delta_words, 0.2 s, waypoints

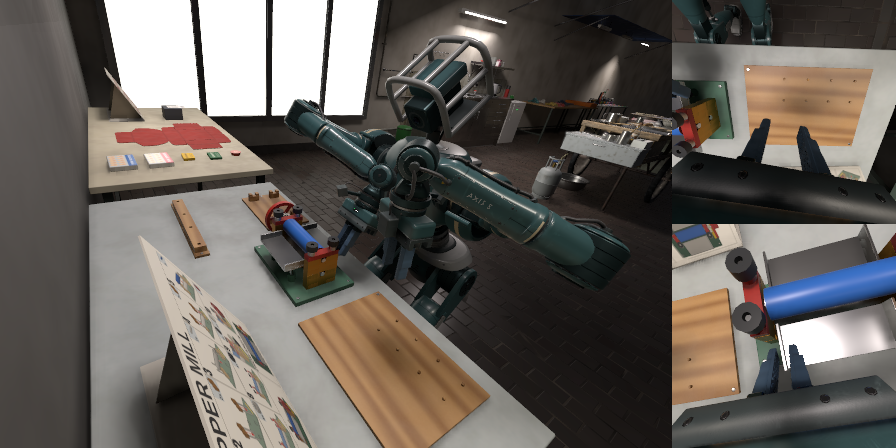R 60 444 687, -41 87 -28, -56 0 83, 15. L 151 349 497, 1 100 0, 38 0 -93, 38. Base. Camera 522, 5 48 88, 99 -11 0

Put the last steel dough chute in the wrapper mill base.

R right 0 tipaway 0 L right 0 B500500500
